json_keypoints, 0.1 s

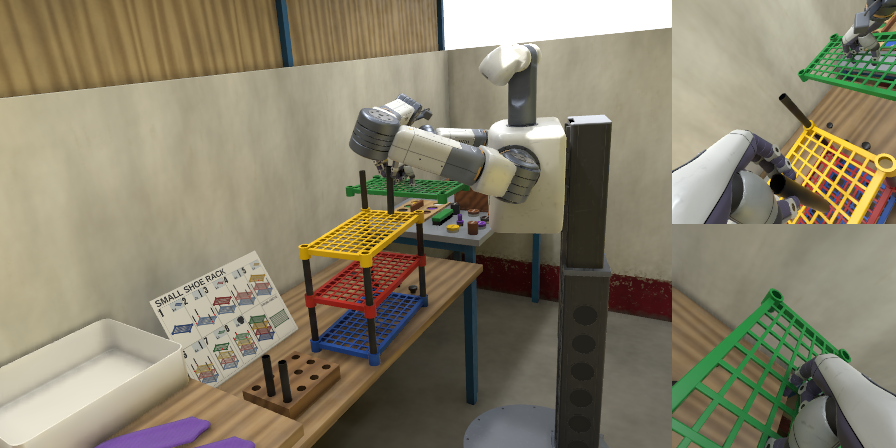R 480 -450 353, 0 0 -100, 96 -28 0, 32, tips 16 13 124, 16 76 125, 6 45 62, -10 43 56, -22 42 51. L 433 -59 503, 0 0 -100, -82 57 0, 14, tips 14 -30 124, 23 -59 125, 6 -59 125, -10 -43 56, -22 -42 51. Base. Camera 50 1474 848, 33 -89 -30, -94 -32 -10
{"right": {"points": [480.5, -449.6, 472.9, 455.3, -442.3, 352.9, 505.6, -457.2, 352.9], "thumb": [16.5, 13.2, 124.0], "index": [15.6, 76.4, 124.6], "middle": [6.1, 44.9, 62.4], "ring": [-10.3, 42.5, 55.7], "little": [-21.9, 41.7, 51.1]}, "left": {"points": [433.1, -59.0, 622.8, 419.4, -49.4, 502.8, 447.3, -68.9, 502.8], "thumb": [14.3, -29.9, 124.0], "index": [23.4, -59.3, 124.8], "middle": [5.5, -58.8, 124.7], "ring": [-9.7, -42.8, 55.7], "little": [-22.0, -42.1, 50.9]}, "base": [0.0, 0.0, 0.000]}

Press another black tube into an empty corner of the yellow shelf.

{"right": {"points": [480.3, -449.4, 473.4, 462.5, -444.1, 353.4, 498.1, -454.7, 353.4], "thumb": [17.1, 30.9, 122.1], "index": [17.1, 60.5, 122.0], "middle": [6.1, 45.0, 62.4], "ring": [-10.6, 42.1, 56.0], "little": [-21.4, 41.2, 52.1]}, "left": {"points": [401.8, -114.1, 619.9, 394.3, -108.2, 499.9, 409.5, -121.2, 500.0], "thumb": [15.7, -43.8, 119.9], "index": [22.0, -51.4, 122.0], "middle": [5.5, -52.9, 122.0], "ring": [-9.8, -42.5, 55.8], "little": [-21.7, -42.1, 50.9]}}
